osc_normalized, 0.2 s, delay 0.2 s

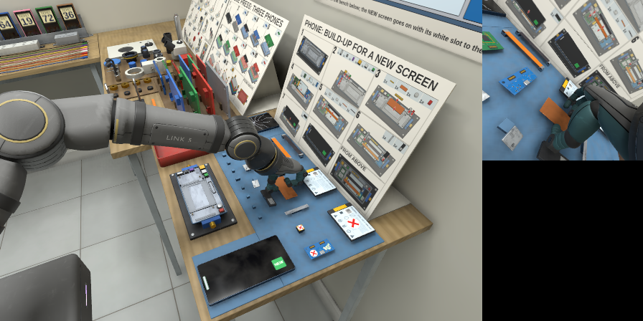R 621 178 4, 0 0 -100, 100 -8 0, 22, tips 14 15 91, 13 64 91, 5 37 62. Base. Camera 366 -216 508, 26 70 -66, 92 -39 -5

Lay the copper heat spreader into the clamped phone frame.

[0.000, 0.000, 0.000, 0.000, 0.000, 0.000, 0.67, 0.000, 0.000, 0.000, 0.009, -0.024, 0.000, 0.000, 0.000, 0.000, 0.000, 0.000, 0.000]
